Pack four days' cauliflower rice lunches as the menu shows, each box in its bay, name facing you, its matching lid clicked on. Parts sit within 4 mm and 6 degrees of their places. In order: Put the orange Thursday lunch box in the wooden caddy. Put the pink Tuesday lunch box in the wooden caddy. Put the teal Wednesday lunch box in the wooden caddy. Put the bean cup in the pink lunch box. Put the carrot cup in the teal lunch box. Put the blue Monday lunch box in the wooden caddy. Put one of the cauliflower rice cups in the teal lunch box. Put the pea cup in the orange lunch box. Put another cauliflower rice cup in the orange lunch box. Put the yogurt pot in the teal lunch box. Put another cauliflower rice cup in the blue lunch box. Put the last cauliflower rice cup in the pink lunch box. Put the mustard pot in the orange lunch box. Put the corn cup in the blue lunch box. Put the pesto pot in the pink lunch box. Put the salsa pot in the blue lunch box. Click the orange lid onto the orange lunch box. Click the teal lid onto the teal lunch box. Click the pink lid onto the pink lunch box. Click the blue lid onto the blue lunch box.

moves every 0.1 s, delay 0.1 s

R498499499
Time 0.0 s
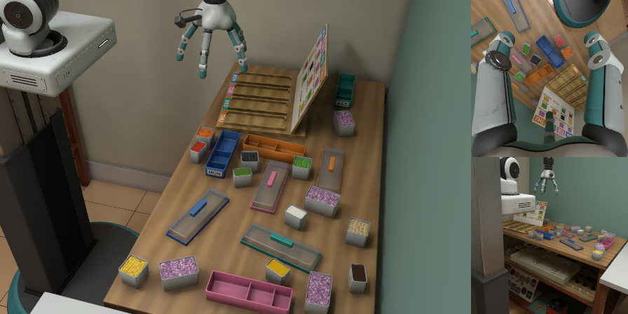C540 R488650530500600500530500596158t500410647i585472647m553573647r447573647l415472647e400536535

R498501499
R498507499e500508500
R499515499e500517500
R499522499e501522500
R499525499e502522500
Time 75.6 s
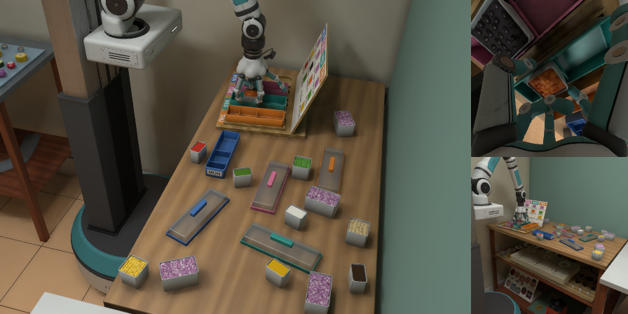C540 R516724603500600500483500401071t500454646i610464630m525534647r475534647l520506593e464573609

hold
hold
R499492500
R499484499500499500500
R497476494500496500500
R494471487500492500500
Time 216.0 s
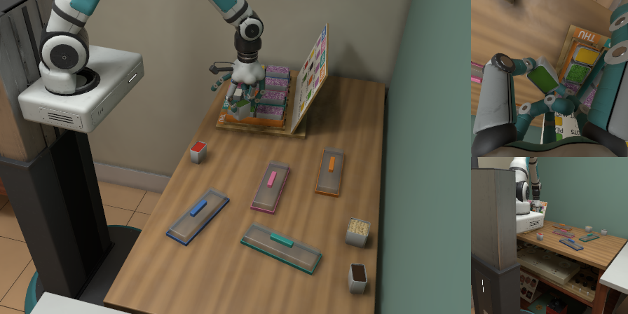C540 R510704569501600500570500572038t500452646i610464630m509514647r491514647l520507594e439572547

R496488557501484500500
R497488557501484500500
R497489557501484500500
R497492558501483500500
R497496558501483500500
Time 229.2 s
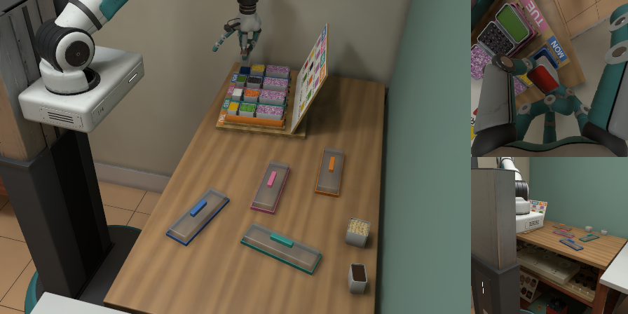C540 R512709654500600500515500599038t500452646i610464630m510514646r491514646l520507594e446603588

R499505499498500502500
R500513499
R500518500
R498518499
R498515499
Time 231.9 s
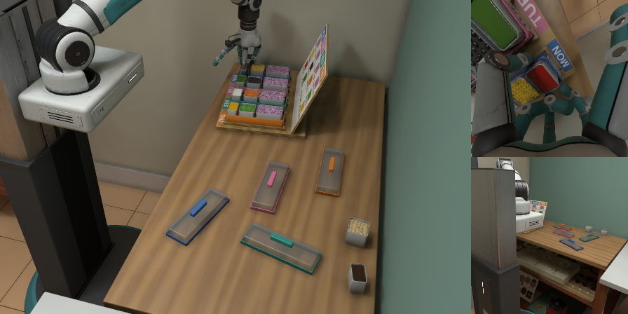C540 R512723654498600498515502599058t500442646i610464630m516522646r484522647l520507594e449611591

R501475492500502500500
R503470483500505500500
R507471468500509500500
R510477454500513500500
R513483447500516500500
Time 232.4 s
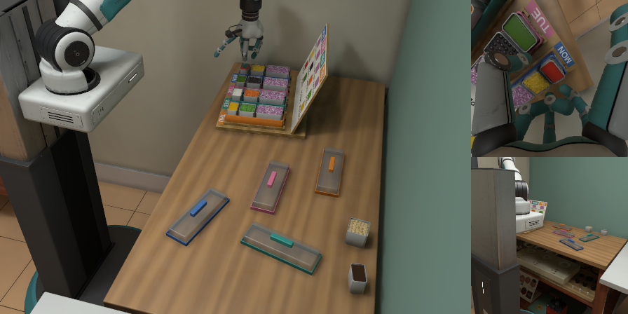C540 R514710644498600498524502597058t500442646i610464630m516522646r484522647l520507594e448599582

R513488446500516500500
R513493445500516500500
R513495444500517500500
R514496444499517500500
R513496445499516500500
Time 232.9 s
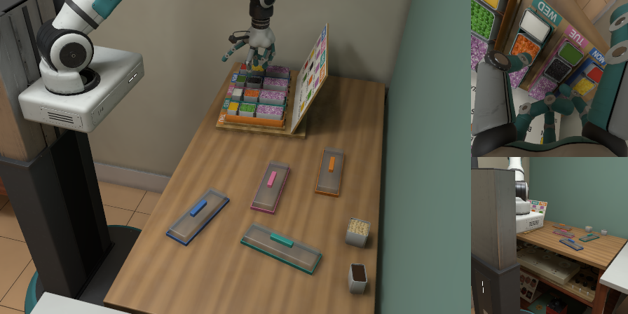C540 R522706615498600500553501585058t500442646i610464630m516522646r484522647l520507594e450588567

R513498445500516500500
R513498445500517500500
R512499447499516500500
R511498452499514499500
R509499460500512499500
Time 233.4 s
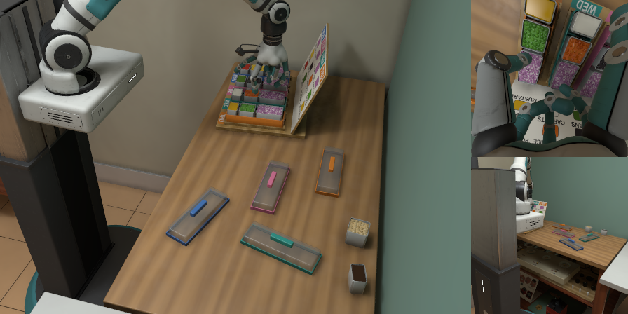C540 R530705586498600500576502565058t500442646i610464630m516522646r484522647l520507594e452585554

R507499469500509500500
R504499479499506500500
R502498487499504500500
R500498494
hold
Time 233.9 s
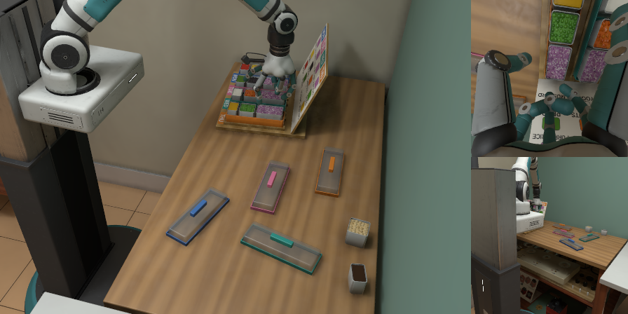C540 R533705573498600500584502554058t500442646i610464630m516522646r484522647l520507594e453584550

hold
R500499494500502499500t500514500i499500502m509513500r491513500l489496525
R501498486500504499500t500510500m512517500r488517500l438480558
R504497474500507500500t500505500i500500501m512517500r488517500l376459538
R507497464500511500500i502500498
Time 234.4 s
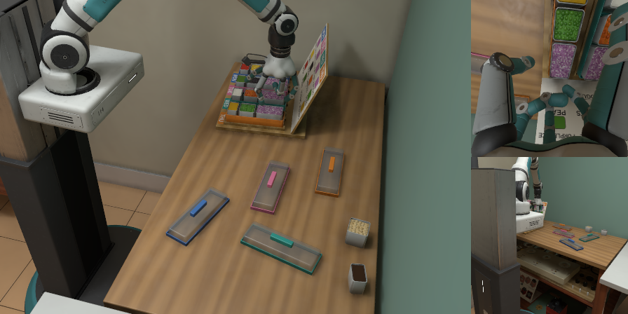C540 R534705569499600500586501551070t500452646i610464631m524533647r476533647l495499636e453584547

R512498454500514499500m504505500l423475486
R515499449500516499500l471491485
R521500449500517500500l487496491
R526501452500517499500l490497492
R532503456500518499500i500500501
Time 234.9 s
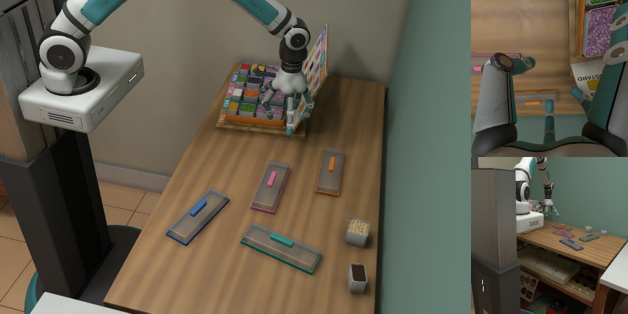C540 R543705544499600501597501524083t500450647i612464629m529540647r471540647l392465634e459588536

R536505461499518499500l496499496
R540509467499518500500i500500501
R541513472500518499500
R538517478500517499500l497499497
R533519483499515499500i501499499l498499497
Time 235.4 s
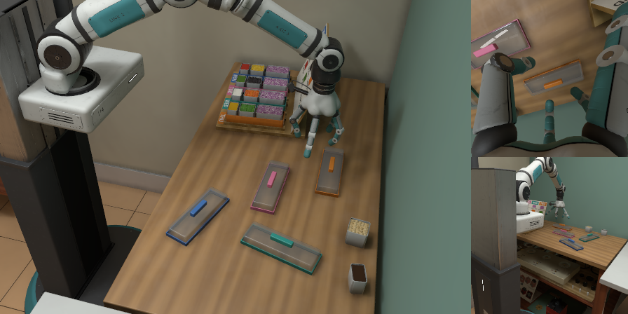C540 R565710525500600501600500491084t500450647i612464630m529540647r471540647l390464632e472609529

R524520489499511499500
R515519493500507499500l497499497
R507514496500504499500
R502510498500502499500l496499496
R500504499
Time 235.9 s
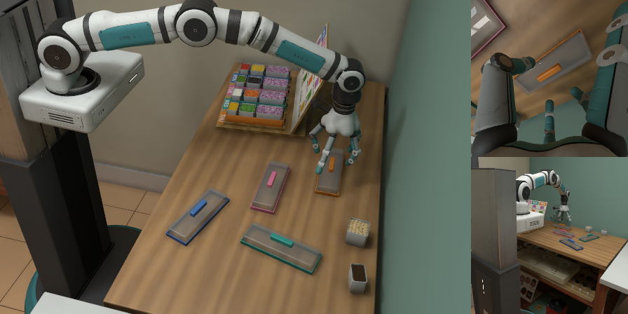C540 R575721521500600500597500475084t500450647i613463629m529540647r471540647l389464631e478626527

R499501499l497499497
hold
hold
hold
R498506500
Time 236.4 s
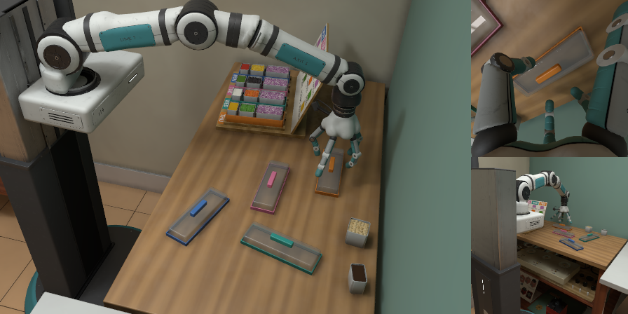C540 R575721521500600500597500475084t500450647i613463629m529540647r471540647l389464631e478626527

R498515500
R499522499
R499522499
R498519499
R499512499
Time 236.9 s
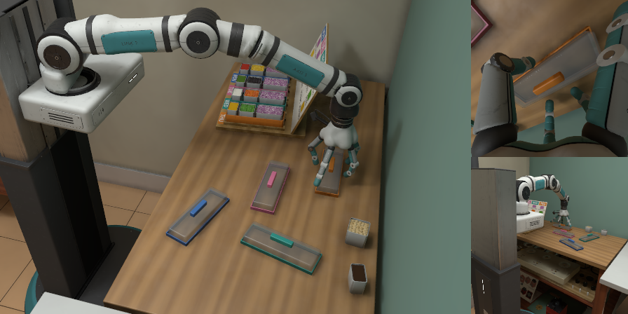C540 R575732521500600500597500475084t500450647i613463629m529540647r471540647l389464631e479633527

R499506499
hold
R498499500
hold
Rt500502500m499499500r501498500l499499499
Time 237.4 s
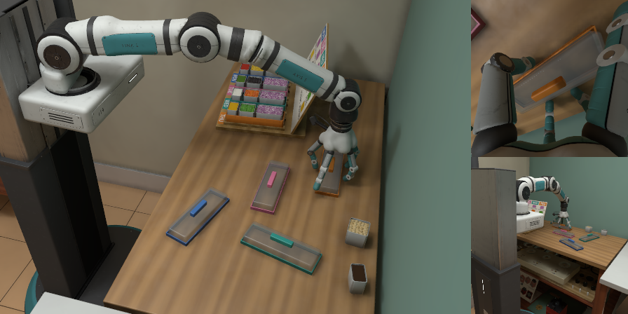C540 R575734521500600500597500475084t500450647i613463629m529540647r471540647l389464631e479635527

Rt500505500m497496500r503495500
Rt500508500m495493500r505493500
Rt500510500m494491500r506491500l499500499
Rt500502500m499499500r501499500
Rt500505499i499501501m498497499r503496499l500501500
Rt500510497i496502504m495493498r505493497l502501502
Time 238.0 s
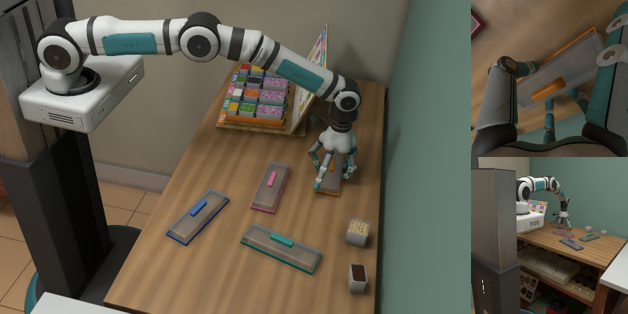C540 R575734521500600500597500475068t500458647i613463629m525534647r476534647l389464631e479635527

Rt500516495i493502506m492489496r508488496l505502504
Rt500514495i494502505l507502505
Rt500516495i494502505m492489496r508488496l507502505
Rt500515495i494502505m493488496l504501503
Ri494502505r508487496
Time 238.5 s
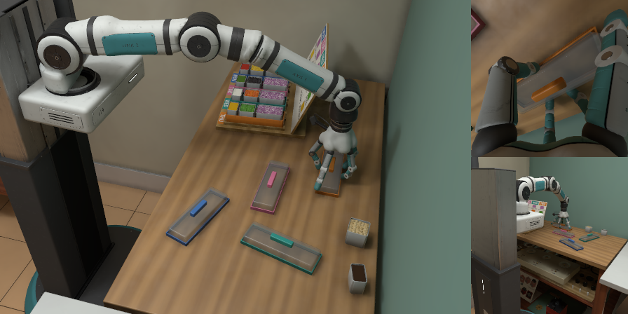C540 R575734521500600500597500475064t500461646i605466636m523533646r477533646l396467637e479635527

Ri494502505r507487496l503501502
R498498499i495502503
R498492499
R497485500
R489475502501504500500i494502504l504500503
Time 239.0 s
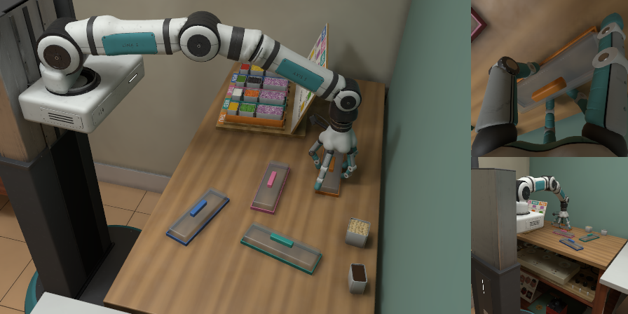C540 R575732521500600500597500475064t500461646i604467637m523533646r478533647l397468638e479632527

R478468505501509500500
R466466508501514501500
R458469511501518501500
R455474513501520502500
R454477514501521502500
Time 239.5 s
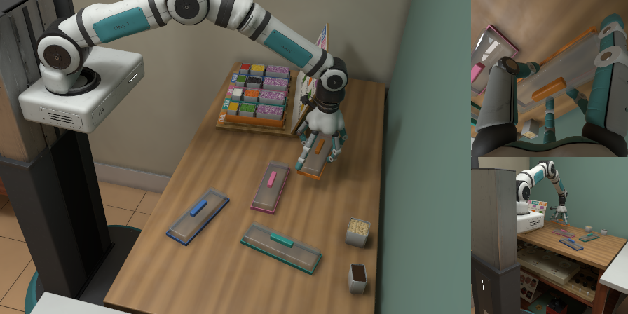C540 R560717525500600501588501453063t500461646i603467637m523533646r477533647l397467638e469602529

R454480516502521502500i493502504r506486495
R455482519502521502500
R460485524503522502500
R465486529503523502500
R471487535503523502500
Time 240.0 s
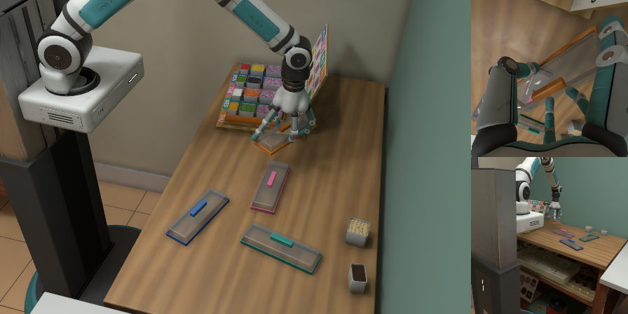C540 R537707536499600506562505422063t500461646i603467637m523533646r477533647l396467637e454583533

R476487539503523502500
R480489541503524501500m495487496
R481491542503524501500
R481495543503524501500
R482500542503523500500
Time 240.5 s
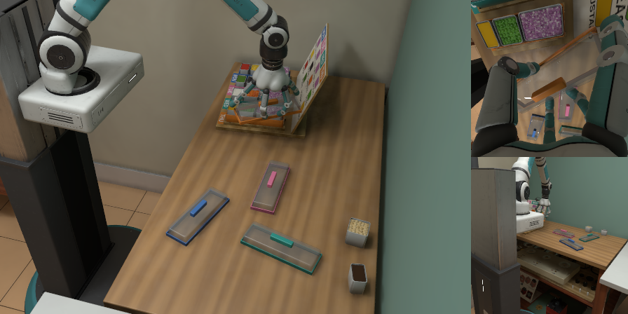C540 R525702559500599511522510403063t500460646i603467637m523533646r477533647l396467637e445576541

R484506539503521500500
R486511533502518500500
R489515524502513499500
R493517516502509499500
R495514508501505500500
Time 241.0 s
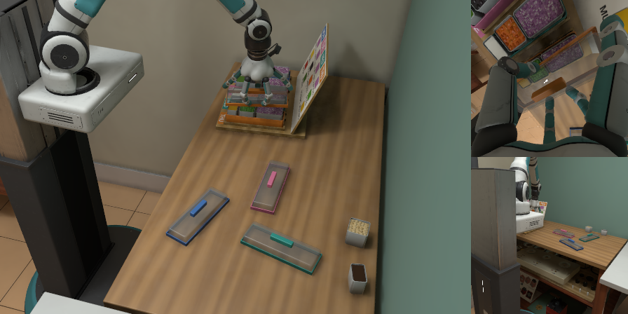C540 R518708577505599513489514402063t500460646i603467637m523533646r477533647l396467637e444576548

R497510502
R499504500
hold
hold
R498499499
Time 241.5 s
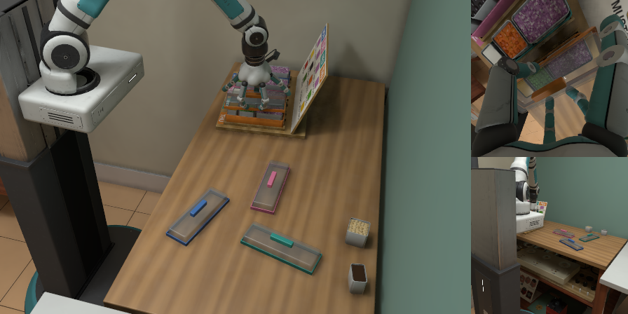C540 R518712578505599514486514402063t500460646i603467637m523533646r477533647l396467637e446577549

Rm496486496r506486495
R499499499500501500500
hold
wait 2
R499501500
R500503501
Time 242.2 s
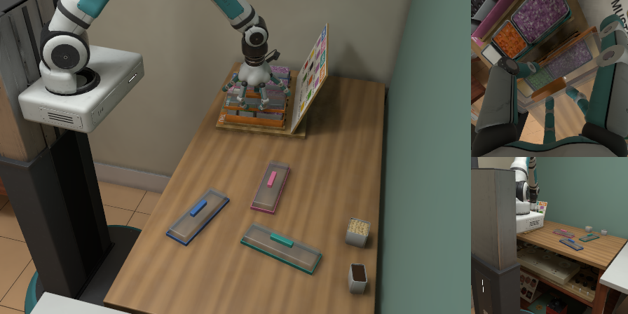C540 R518713578505599513485514402063t500460646i603467637m523533646r477533647l396467637e446578549

R500504501500500501500
R500504500
R500504500
R499504500
R499505500m497486496r505485495
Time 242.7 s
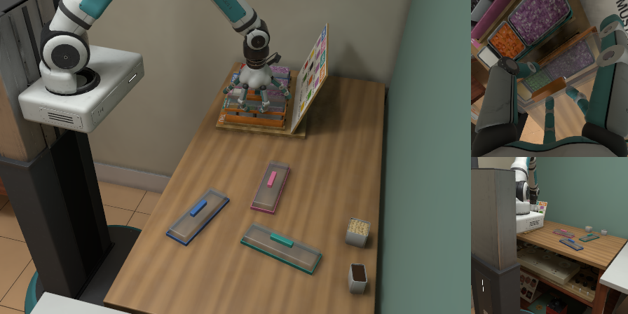C540 R519716579504599513485514402063t500460646i603467637m523533646r477533647l396467637e448580550

R499504499
R501502499
R501501500
R500501501
R500501502499501500500
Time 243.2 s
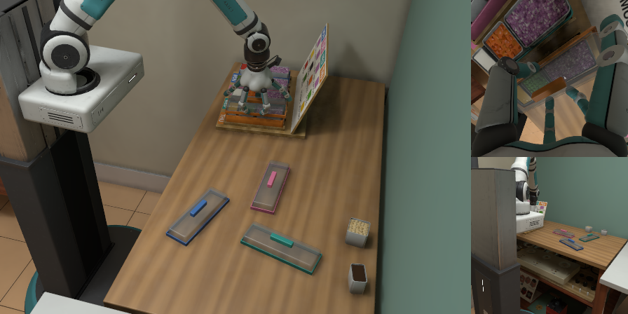C540 R519718579504599513485514402063t500460646i603467637m523533646r477532647l396467637e450581550

R500502502496501501500
R498503501494500502500
R496502499
R496501497498500500500
R497502497
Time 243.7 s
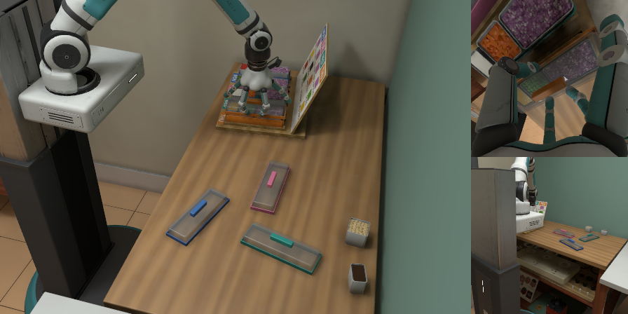C540 R519719579502600507484507401063t500460646i603467637m523533646r477532647l396467637e451582552

R499503500
R502502502
R503501502
R501501501499500501500
R500501501497500502500m498485496r504484495
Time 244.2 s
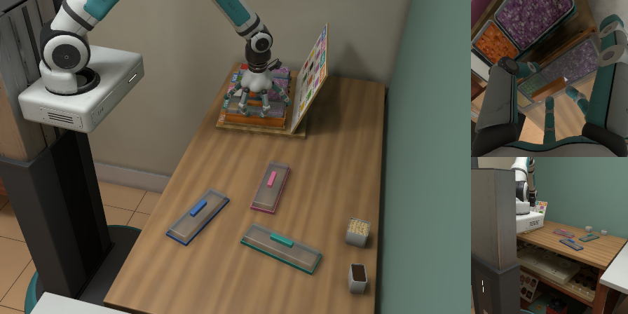C540 R519721580501600506484506401063t500460646i603467637m523533646r477532647l396467637e452584553

R500501501496500502500
R499501500496500501500
R497500499
R496500498499499500500
R497501498
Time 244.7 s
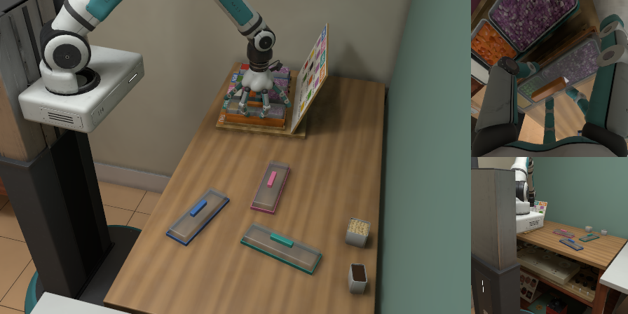C540 R519722580499600500485500401063t500460646i603467637m523532646r477532647l396467637e453586555

R498504499500500500500
R498506499
R498508499
R498510499
R498512499m493489496r508489495
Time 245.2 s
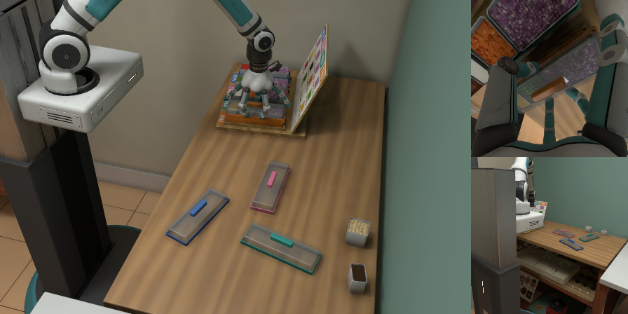C540 R519723579499600500485500401063t500460646i603467637m523532646r477532646l396466637e453586555

R498514499
R498515499
R500500499500500500500
R500499499
hold
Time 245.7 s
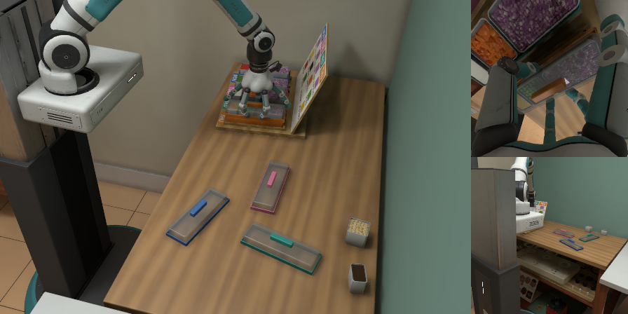C540 R519723580499600501485501401063t500461646i603467637m522533646r478533646l396467637e453586555

hold
hold
hold
R499499499500500500500
hold
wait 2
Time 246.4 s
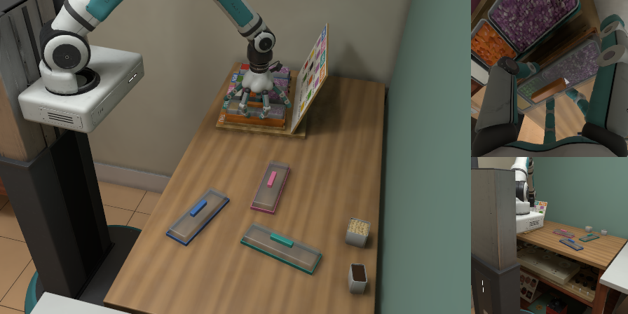C540 R519723580499600501485501401063t500461646i603467637m522533646r478533646l396467637e453586555

hold
R499499499500500500500
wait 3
Rt500510497i496501503m496492498r504491498l502500501
Rt500502500i499500501m499498500r501498500l501500500
Rt500499500i499500500m500501500r500501500l500500501
Ri499500500m501501500r499501500l499500500
Rt500499500
Rm501501500r499501500l501500501
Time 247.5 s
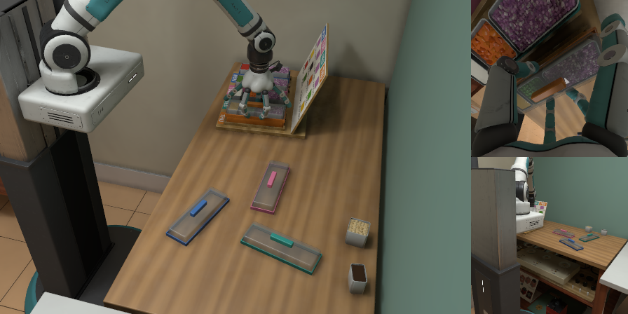C540 R519723580499600501485501401066t500459646i603467636m522535646r477534646l395467636e453586555

Rt500497500m502503500r498503500l501500501
Rt500492500i504499498m505506500r495506500l499499499
Rt500492500i504498498m506505500r495505500l495498496
Ri506497495r496504500l496498496
Rt500498500i505498495r497502500l495498495
hold
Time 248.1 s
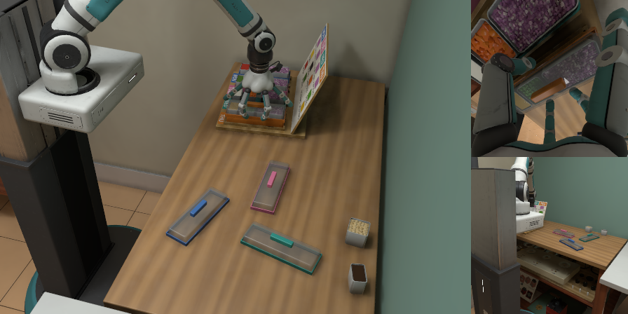C540 R519723580499600501485501401082t500450646i608465633m528540646r472540646l393466635e453586555

Rr499500500l497499497
Ri502499499
R499497500
R499491499
R499483496499500500500
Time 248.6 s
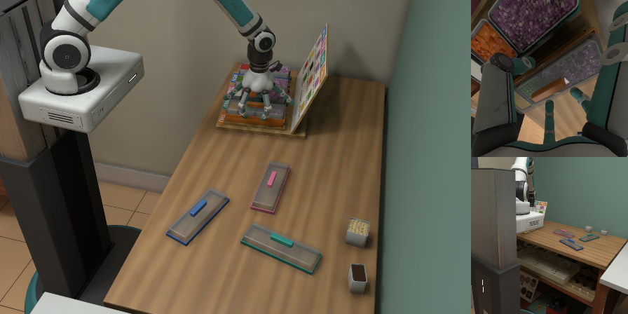C540 R519721580499600501485501401083t500450646i613463629m529540646r471540646l395466636e453585555

R499474488499501500500m501500500
R501468476500502500500
R503471457500504500500
R504478443500505500500
R504486437500505500500
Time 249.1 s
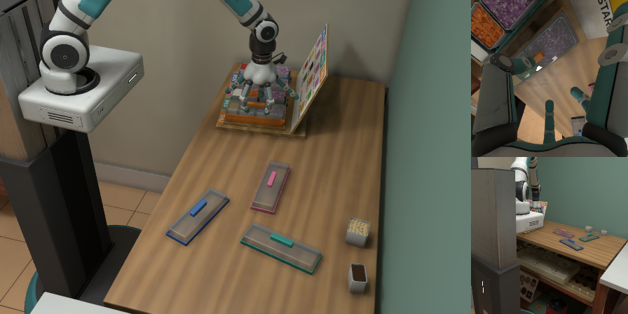C540 R521708563499600501480501402083t500450646i613463629m529540646r471540646l395466636e447577545

R504491435499505500500
R505495435499505500500
R505498435499505499500
R504501434499505499500
R504503434499505500500
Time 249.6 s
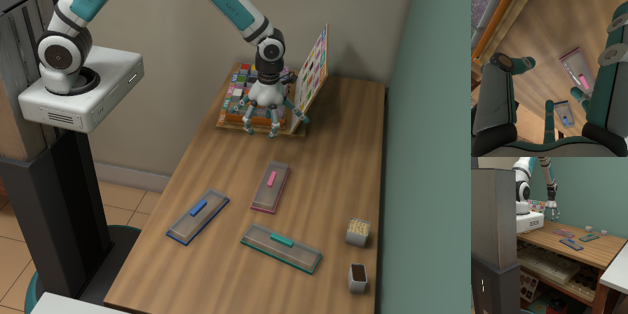C540 R524706527500600501471500404083t500450646i613463629m529540646r471540646l395466636e447576530

R504502435500505500500
R505501435499505500500
R504500435499505500500
R504500435499505499500
R505501435499505499500
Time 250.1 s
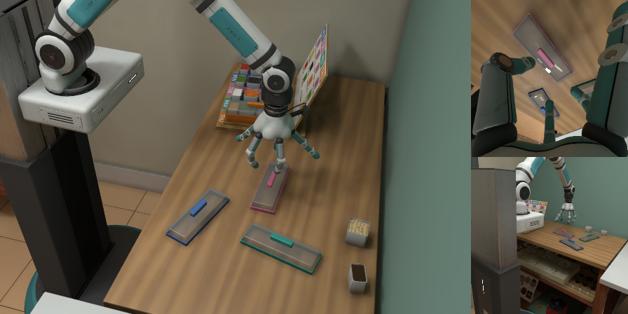C540 R527707488500600500461500408083t500450646i613463629m529540646r471540646l395466636e450581515

R505504435499505500500
R505507435499505500500
R504511437499505500500
R503514443500505499500
R503517452500504499500
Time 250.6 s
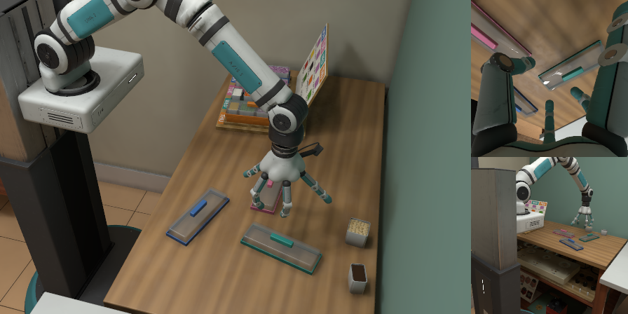C540 R530712458500600500454500411083t500450646i613463629m529540646r471540646l395466636e455594498

R502518464499503500500
R501518477499502500500
R500515488
R499510496
R499504499
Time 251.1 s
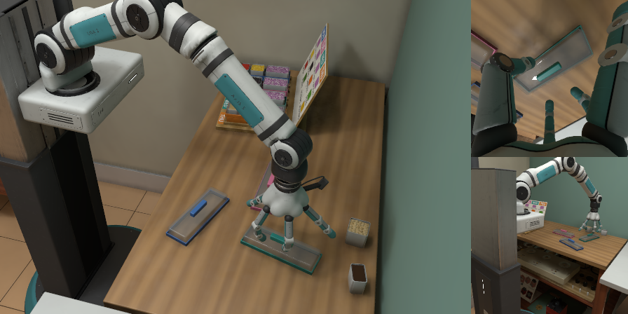C540 R531721446500600500451500413083t500450646i613463629m529540646r471540646l395466636e458603492

R499501501
hold
hold
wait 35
R499500501
R500507501
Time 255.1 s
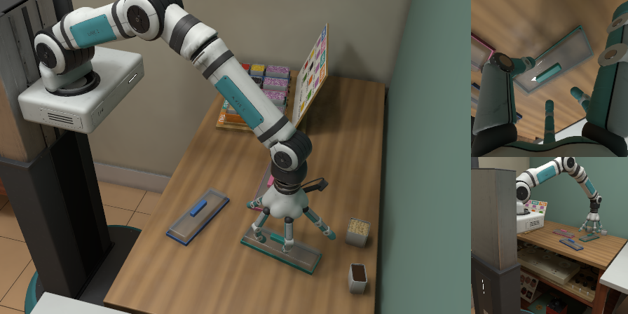C540 R531721446500600500451500413083t500450646i613463629m529540646r471540646l395466636e458604492

R500515501
R500521500
R500523500
R499519501
R499513501
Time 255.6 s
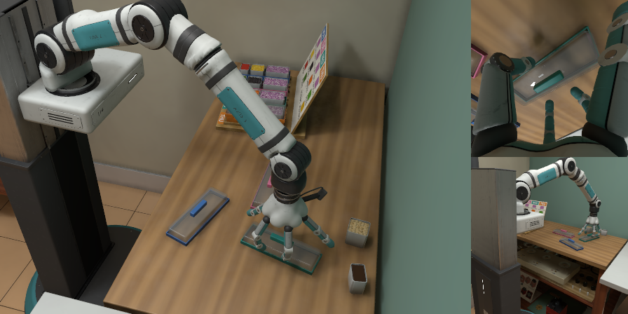C540 R531731447500600500451500413083t500450646i613463629m529540646r471540646l395466636e461610490

R499506500
hold
Rl494498495
hold
Rt500501500m499499500r501499500l492497493
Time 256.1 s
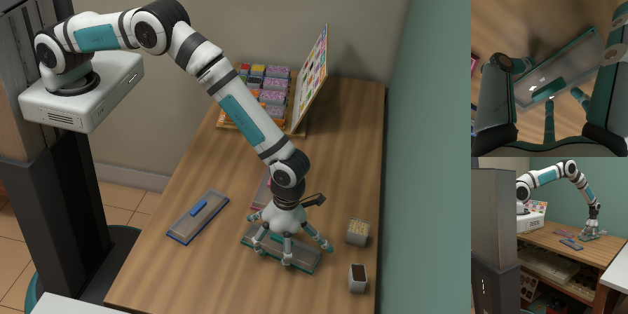C540 R531734447500600500451500413083t500450646i613463629m529540646r471540646l393465635e461611490

Rt500505500m497496500r503496500l495498495
Rt500508500m495493500r505493500
Rt500511500m494491500r506491500
Rt500505500m498497500r502497500
Rt500504499i499501501m498497499r502497499l499500499
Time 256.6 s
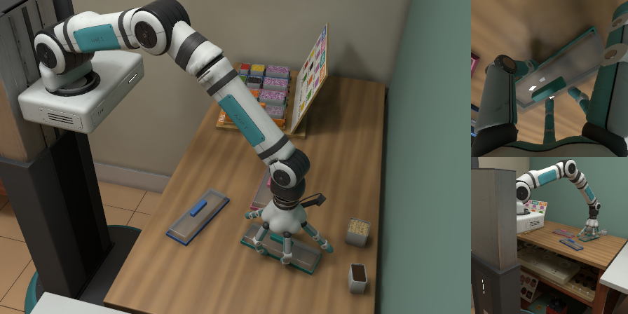C540 R531734447500600500451500413067t500459647i613463629m525534646r476534647l389464631e461611490

Rt500509497i496501503m495494498r505494498l501501501
Rt500515495i494502505m492489496r508489496l504501504
Ri494502505l506502505
Rt500515495i494502505m492488496r507488496l506502505
Ri494502505l506502504
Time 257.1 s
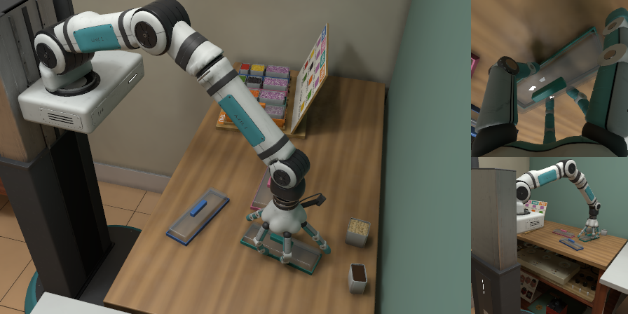C540 R531734447500600500451500413064t500460646i606465635m524533646r477533646l395466636e461611490

Ri494502504l505502504
Ri494502504
R499497500i494502504l506502504
R499491501i494502504m493488496l504501503
R499484504
